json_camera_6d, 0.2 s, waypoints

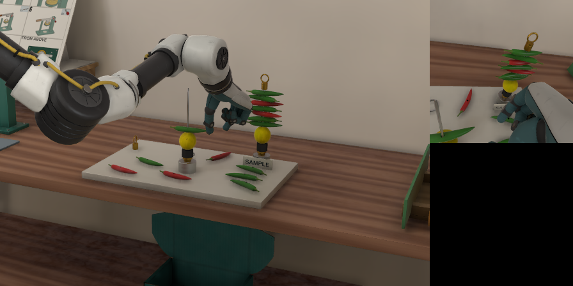R 9 -35 1536, -24 81 54, 77 -17 61, 17, tips 15 25 124, 15 69 125, 6 44 72, -10 41 64, -22 39 58. Base. Camera 1380, 2 -95 -30
{"arm": {"position": [0.009, -0.035, 1.536], "rotation": [-0.585, -0.566, 0.581, 0.774, -0.173, 0.609], "gripper": 0.017, "thumb": [0.015, 0.025, 0.124], "index": [0.015, 0.069, 0.125], "middle": [0.006, 0.044, 0.072], "ring": [-0.010, 0.041, 0.064], "little": [-0.022, 0.039, 0.058]}, "base": [0.000, 0.000, 0.000]}

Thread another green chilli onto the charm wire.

{"arm": {"position": [0.043, 0.007, 1.538], "rotation": [-0.478, -0.646, 0.595, 0.843, -0.148, 0.516], "gripper": 0.017, "thumb": [0.015, 0.024, 0.124], "index": [0.015, 0.070, 0.125], "middle": [0.006, 0.044, 0.074], "ring": [-0.010, 0.041, 0.065], "little": [-0.021, 0.039, 0.059]}, "base": [0.000, 0.000, 0.000]}
